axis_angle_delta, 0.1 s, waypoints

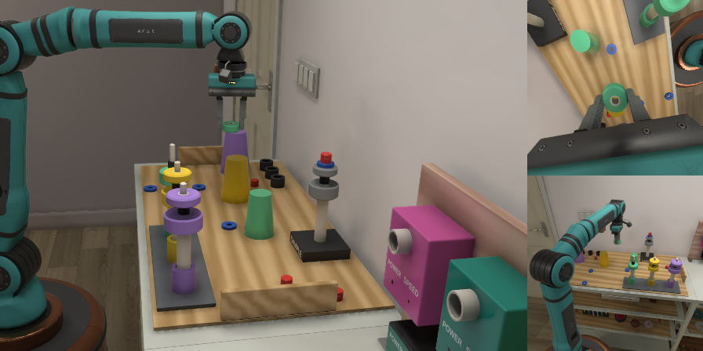R 645 158 1071, 0 1 -100, -91 -41 0, 41. Base. Camera 1163 -1150 1436, -29 90 -33, 95 32 4

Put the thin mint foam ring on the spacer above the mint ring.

position: -3.3 -9.1 2.5; rotation: -0.34 -0.23 -0.91 0.5; gripper: 4.0
base: 0.0 0.0 0.0
